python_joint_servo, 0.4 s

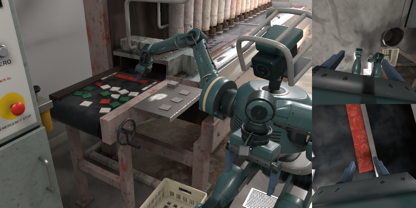R joints 35 140 -91 75 -59 46 11, -46 -820 835, -14 -46 -87, -94 -21 26, 54. L joints 129 36 -100 102 -57 97 -115, 395 132 930, 0 0 -100, 0 -100 0, 110. Torso joints 153. Base. Camera 955 395 1433, -61 -66 -44, -73 68 -2
right.servo_j([0.616, 2.438, -1.580, 1.317, -1.027, 0.797, 0.189])
right.gripper.move(0.054)
left.servo_j([2.250, 0.627, -1.741, 1.780, -0.988, 1.692, -2.000])
left.gripper.move(0.110)
torso.move(0.153)
base.move(0.000, 0.000, 0.000)

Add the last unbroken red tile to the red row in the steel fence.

right.servo_j([0.541, 2.422, -1.408, 1.376, -0.984, 0.878, 0.179])
right.gripper.move(0.057)
